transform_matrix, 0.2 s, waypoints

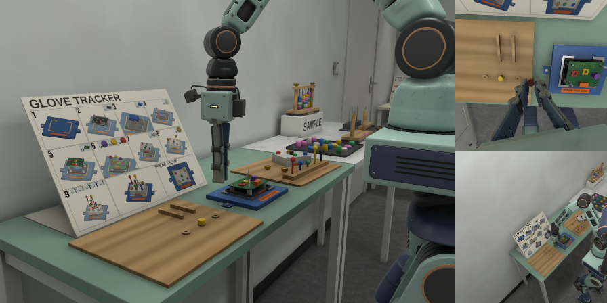R 413 133 917, 1 1 -100, 29 -96 0, 14. Base. Camera -53 812 1147, 54 -82 -22, -83 -55 1
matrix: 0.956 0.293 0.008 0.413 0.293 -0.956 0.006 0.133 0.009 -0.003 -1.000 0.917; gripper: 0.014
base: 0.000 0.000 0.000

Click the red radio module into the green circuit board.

matrix: 0.963 0.271 0.012 0.421 0.271 -0.963 -0.002 0.031 0.011 0.005 -1.000 0.917; gripper: 0.007
base: 0.000 0.001 0.000
